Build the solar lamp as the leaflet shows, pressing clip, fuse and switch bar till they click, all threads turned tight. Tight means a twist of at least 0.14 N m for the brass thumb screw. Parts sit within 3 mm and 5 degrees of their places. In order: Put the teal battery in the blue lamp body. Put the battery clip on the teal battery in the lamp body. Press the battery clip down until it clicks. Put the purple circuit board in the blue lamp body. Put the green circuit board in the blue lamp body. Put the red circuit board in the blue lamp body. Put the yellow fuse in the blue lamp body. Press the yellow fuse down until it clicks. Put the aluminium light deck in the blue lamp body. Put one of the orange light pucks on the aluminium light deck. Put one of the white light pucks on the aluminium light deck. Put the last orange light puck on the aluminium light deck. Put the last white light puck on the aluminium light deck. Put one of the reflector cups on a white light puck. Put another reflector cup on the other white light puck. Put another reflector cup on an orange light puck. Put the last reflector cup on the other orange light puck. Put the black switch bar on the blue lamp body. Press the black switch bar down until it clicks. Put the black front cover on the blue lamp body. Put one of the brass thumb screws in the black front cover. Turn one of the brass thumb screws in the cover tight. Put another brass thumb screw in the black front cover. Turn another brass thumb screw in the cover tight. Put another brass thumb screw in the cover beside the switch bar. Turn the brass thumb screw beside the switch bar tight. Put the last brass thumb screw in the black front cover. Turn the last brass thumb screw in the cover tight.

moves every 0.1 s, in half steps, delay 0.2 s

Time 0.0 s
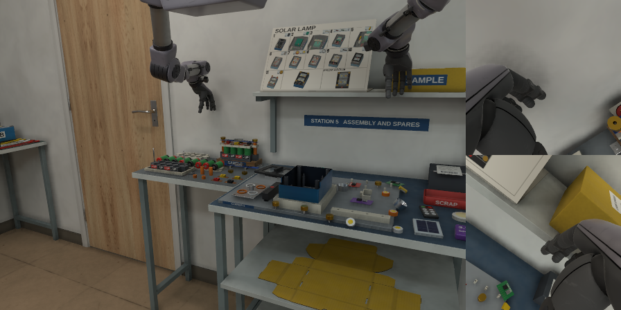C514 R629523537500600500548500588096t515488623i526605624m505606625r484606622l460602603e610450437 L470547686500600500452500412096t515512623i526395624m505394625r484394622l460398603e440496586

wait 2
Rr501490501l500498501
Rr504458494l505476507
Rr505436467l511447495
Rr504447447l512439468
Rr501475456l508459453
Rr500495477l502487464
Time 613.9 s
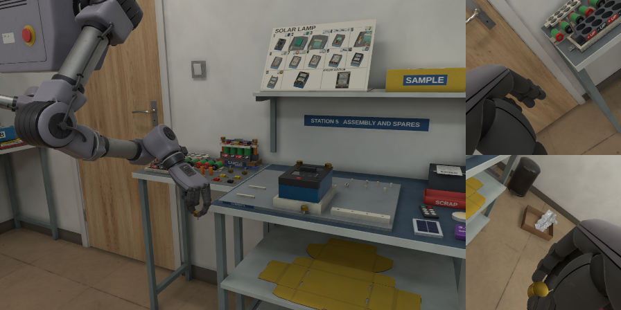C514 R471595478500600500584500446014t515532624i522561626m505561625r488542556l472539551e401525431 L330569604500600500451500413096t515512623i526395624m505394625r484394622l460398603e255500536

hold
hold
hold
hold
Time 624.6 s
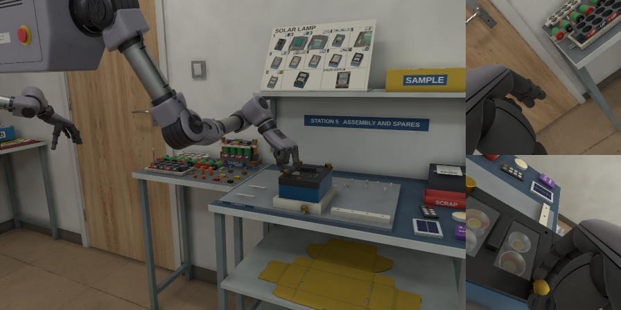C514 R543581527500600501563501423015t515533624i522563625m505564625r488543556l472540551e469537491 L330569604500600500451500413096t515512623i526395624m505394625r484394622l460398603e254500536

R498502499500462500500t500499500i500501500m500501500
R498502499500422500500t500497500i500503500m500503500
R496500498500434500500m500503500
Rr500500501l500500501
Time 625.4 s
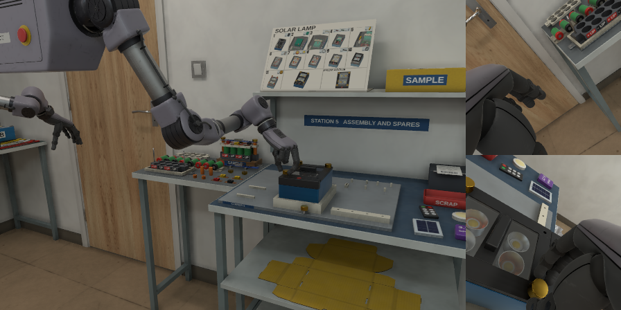C514 R543581527500600500576500435025t515528624i522568625m505568626r488541559l473539553e466539484 L330569604500600500451500413096t515512623i526395624m505394625r484394622l460398603e254500536

R498500499500418500500r500500504l500500503
R498500495500396500500
R500500496500388500500
R501498498500386500500r500500501l500500501
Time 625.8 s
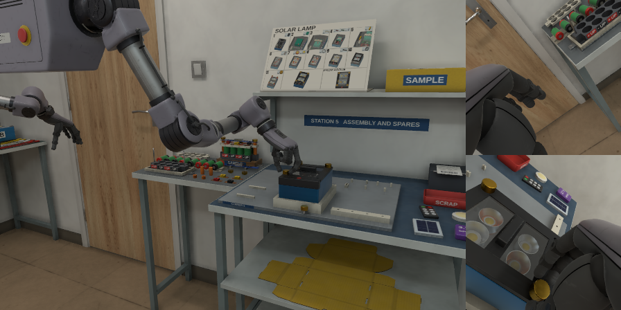C514 R542581527500600500595500468027t515526624i522568625m505568626r489540565l473538558e466538469 L330569604500600500451500413096t515512623i526395624m505394625r484394622l460398603e254499536

R498498499502388501500
R498498499502388501500
R500498500504388502500
R502498501504400502500
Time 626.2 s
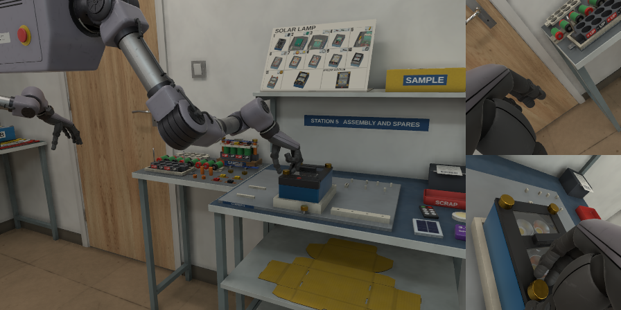C514 R542581526500600499589501545027t515526624i522568625m505568626r489540566l473538560e475525446 L330569604500600500451500413096t515512623i526395624m505394625r484394622l460398603e254499536

R503498499502406501500
R501500498502410501500
R503498499502410501500
R503498499502410501500
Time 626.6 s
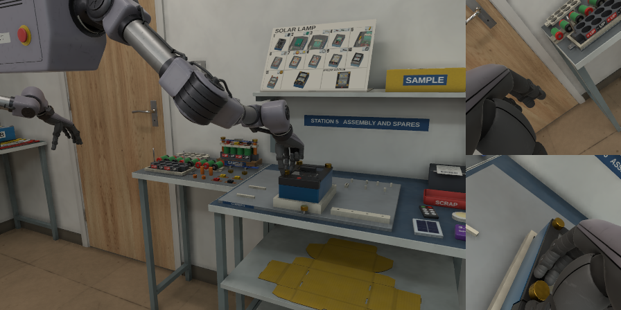C514 R542582526500600499539501592027t515526624i522568625m505568626r489540566l473538560e487511442 L330569604500600500451500413096t515512623i526395624m505394625r484394622l460398603e254500536

R502496501502402501500
R502498501501396503500
R501498503499390502500
R500498504499388502500i500499501m500498500
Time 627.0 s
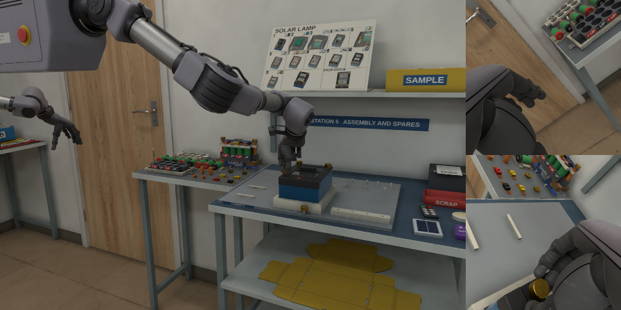C514 R543581526501600500475501597027t515526624i522568625m505568626r489540566l473538560e493513455 L330569604500600500451500413096t515512623i526395624m505394625r484394622l460398603e254500536

R500498504499388502500t500503500i500496500m500494499
R498498504499396502500i500495500m500494500
R496496505498430504500t500503501i499494500m500495500
R497496501497478501500t500503500i500499500m500495500
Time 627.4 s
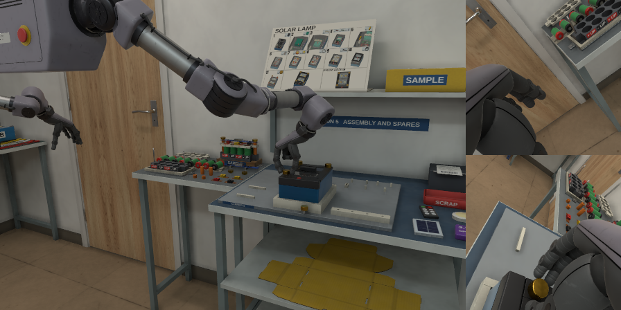C514 R543582526501600501414500551023t515527624i522566626m505565625r489540566l473538560e496514486 L330569604500600500451500413096t515512623i526395624m505394625r484394622l460398603e254500536

R500500496496538500500t500503500m500495500
R500502496498582499500t500505500m500495500
R497500496500604500500m500499500
R497498496502612501500t500502499i500496499m500497498
